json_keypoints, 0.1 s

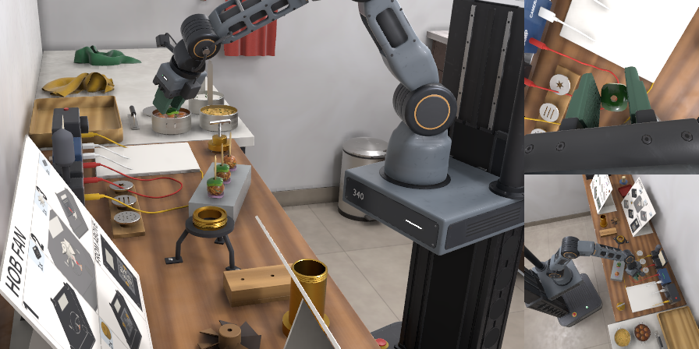R 514 -328 178, 17 -51 -84, -95 -30 -2, 30. Base. Camera 1089 912 576, -52 -77 -38, -84 55 3
{"arm": {"points": [492.8, -267.4, 279.7, 537.6, -320.8, 178.8, 489.8, -335.8, 178.0]}, "base": [0.0, 0.0, 0.000]}

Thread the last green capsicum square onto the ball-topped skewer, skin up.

{"arm": {"points": [450.0, -227.7, 280.5, 500.7, -273.0, 178.7, 457.8, -294.3, 178.1]}, "base": [-0.1, 0.0, 0.000]}
